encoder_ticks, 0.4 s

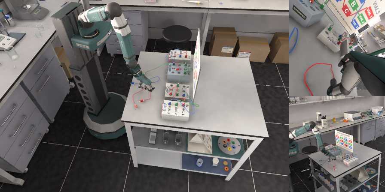R joints 15 57 113 -28 -16, 559 -131 57, -1 -17 -99, 100 -5 0, 29, tips 16 17 107, 16 77 107, 6 43 74. Torso joints 822. Base. Camera 1007 -1030 1173, -30 58 -76, 91 41 -5
2222,2697,3338,1725,1866,29,16,17,107,16,77,107,6,43,74,822,0,0,2048

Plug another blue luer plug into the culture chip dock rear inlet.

2222,2694,3340,1727,1863,29,16,17,107,16,77,107,6,43,74,822,0,0,2048
